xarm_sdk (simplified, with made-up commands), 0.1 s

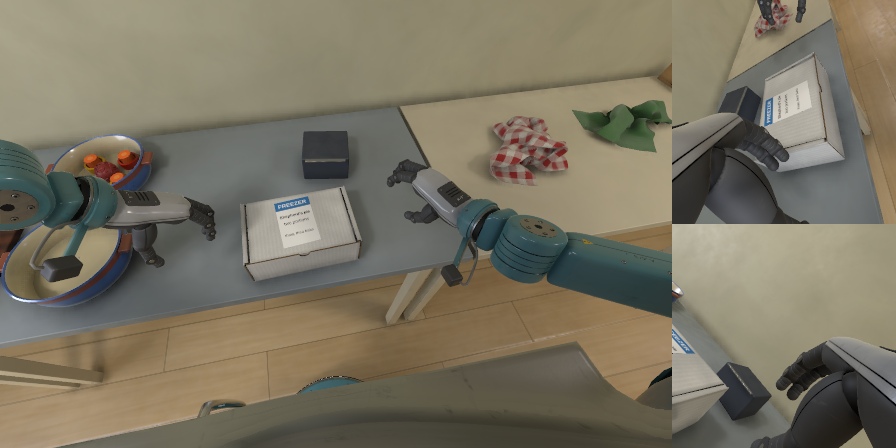R 437 -194 157, 54 23 -81, 75 30 59, 54, tips 15 12 125, 22 81 125, 4 82 125. L 399 198 162, -6 9 -99, -54 83 10, 70, tips 15 -4 124, 21 -89 125, 4 -90 125. Base. Camera 130 -12 573, 54 -10 -83, -17 -98 0
right.set_servo_cartesian([437.3, -193.9, 156.7, 143.9, -0.2, 112.3])
right.set_gripper_position(480)
right.move_thumb(15.0, 12.3, 124.7)
right.move_index(21.5, 81.4, 125.5)
right.move_middle(4.1, 81.6, 125.1)
left.set_servo_cartesian([398.8, 197.7, 161.6, 174.0, 0.1, -146.9])
left.set_gripper_position(620)
left.move_thumb(15.1, -4.4, 124.2)
left.move_index(21.1, -89.2, 125.3)
left.move_middle(4.0, -89.6, 125.3)
base.move(0.0, 0.0, 0.0)

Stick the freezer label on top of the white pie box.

finish()
